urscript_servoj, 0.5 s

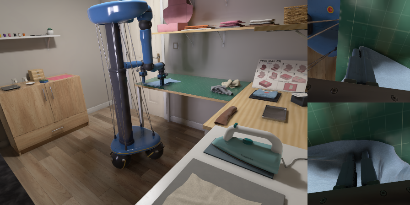R joints -17 -3 91 0 -88 -73, 396 -121 814, 0 0 -100, -100 0 0, 14. L joints -21 -11 101 1 -94 -69, 337 115 832, -5 0 -100, 100 0 -5, 2. Torso joints 787. Base. Camera -1194 -1401 1380, 70 62 -36, 65 -76 -6
servoj([-0.2913, -0.0594, 1.5899, -0.0029, -1.5347, -1.2822]) # right
rq_move(217) # right
servoj([-0.3597, -0.1846, 1.7696, 0.0184, -1.6373, -1.2085]) # left
rq_move(250) # left
set_torso([0.787])
set_base([0.000, 0.000, 0.0000])

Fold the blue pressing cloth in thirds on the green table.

servoj([-0.3037, 0.0407, 1.4756, -0.0016, -1.5212, -1.2702]) # right
servoj([-0.3224, -0.1431, 1.7306, 0.0120, -1.6258, -1.2463]) # left
rq_move(251) # left
set_base([0.000, 0.000, 0.0002])
